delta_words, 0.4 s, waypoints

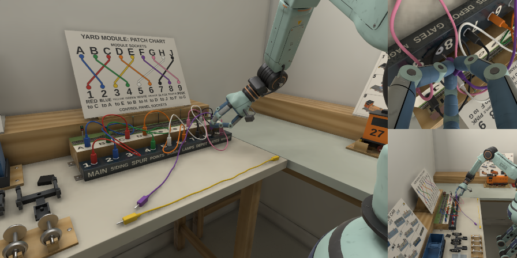R 84 247 780, -70 71 9, -71 -70 10, 4, tips 0 -6 144, 11 4 146, -12 4 146. Base. Camera 326, 1 33 94, 100 -4 0

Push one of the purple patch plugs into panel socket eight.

R left 2 down 10 away 2 close 4t500504498i486495493m513495493 B499500500
